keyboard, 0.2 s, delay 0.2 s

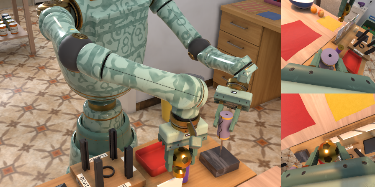R 107 610 667, 0 100 0, -92 0 -40, 54. L 264 641 871, -38 57 -73, -89 -1 45, 39. Base. Camera 816, 1 52 85, 100 -1 0

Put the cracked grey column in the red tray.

R> x10 L> a38 f16 w3 e4 x11
